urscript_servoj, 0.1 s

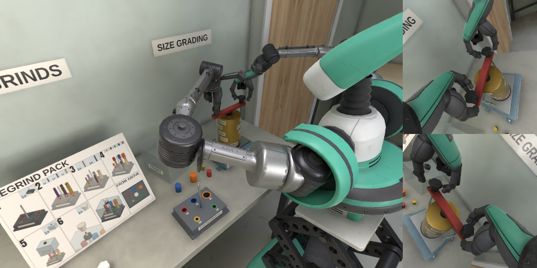R joints 126 46 -99 111 87 -67 45, 506 -79 282, 0 -1 -100, 92 39 -1, 43, tips 15 18 124, 24 76 125, 7 75 125, -10 40 66, -22 39 60. L joints 121 50 -94 108 98 -63 17, 501 80 286, 0 1 -100, -72 69 1, 43, tips 15 -18 124, 24 -76 125, 6 -76 126, -10 -40 66, -21 -39 59. Torso joints 228. Base. Camera -101 621 712, 66 -50 -56, -63 -78 -5
servoj([2.2055, 0.8110, -1.7308, 1.9452, 1.5100, -1.1697, 0.7908]) # right
rq_move(141) # right
set_thumb([0.015, 0.018, 0.124]) # right
set_index([0.024, 0.076, 0.125]) # right
set_middle([0.007, 0.075, 0.125]) # right
set_ring([-0.010, 0.040, 0.066]) # right
set_little([-0.022, 0.039, 0.060]) # right
servoj([2.1152, 0.8658, -1.6405, 1.8869, 1.7036, -1.1004, 0.3005]) # left
rq_move(141) # left
set_thumb([0.015, -0.018, 0.124]) # left
set_index([0.024, -0.076, 0.125]) # left
set_middle([0.006, -0.076, 0.126]) # left
set_ring([-0.010, -0.040, 0.066]) # left
set_little([-0.021, -0.039, 0.059]) # left
set_torso([0.228])
set_base([0.000, 0.000, 0.0000])

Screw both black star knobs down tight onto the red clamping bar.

servoj([2.0804, 0.8542, -1.6220, 1.8228, 1.7973, -1.0862, 0.1043]) # right
set_thumb([0.015, 0.017, 0.124]) # right
set_little([-0.021, 0.039, 0.060]) # right
servoj([2.2341, 0.7936, -1.7326, 1.9735, 1.4611, -1.2327, 0.9610]) # left
rq_move(142) # left
set_thumb([0.016, -0.018, 0.124]) # left
set_little([-0.021, -0.039, 0.060]) # left
set_torso([0.227])
set_base([0.000, 0.000, -0.0002])
